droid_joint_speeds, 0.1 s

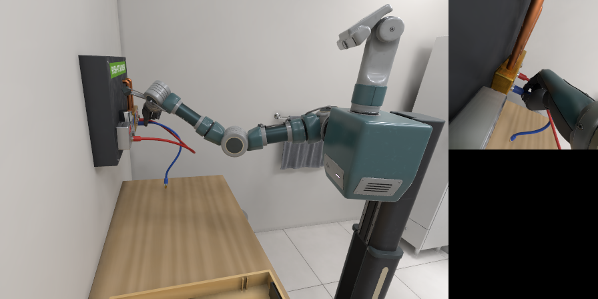R joints 71 3 -1 51 138 89 -116, 764 -323 365, 30 -18 -94, 24 -93 26, 0, tips 12 54 118, 15 64 125, 6 45 63, -10 43 56, -22 42 51. Torso joints 756. Base. Camera 416 648 635, 1 -94 -34, -100 -3 6

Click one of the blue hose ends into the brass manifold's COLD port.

[-0.09, 0.05, 0.04, 0.17, 0.03, 0.02, -0.09, 1.00, 0.000, 0.000, 0.000, 0.000, 0.000, 0.000, 0.000, 0.000, 0.000, 0.000, 0.000, 0.000, 0.000, 0.000, 0.000, 0.000, 0.001, 0.001, 0.01]
